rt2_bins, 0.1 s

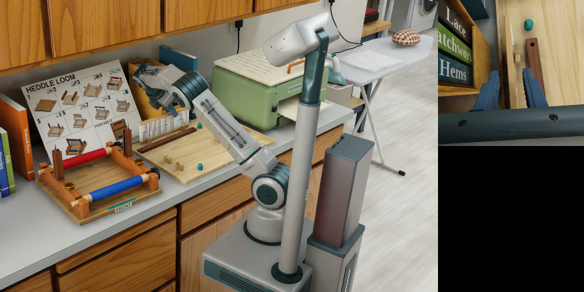R 655 -274 98, -10 -58 -81, -98 21 -3, 29. Base. Camera -546 1293 1017, 47 -75 -47, -83 -55 5

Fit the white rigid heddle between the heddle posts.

0 128 128 128 128 128 128 254 128 128 128
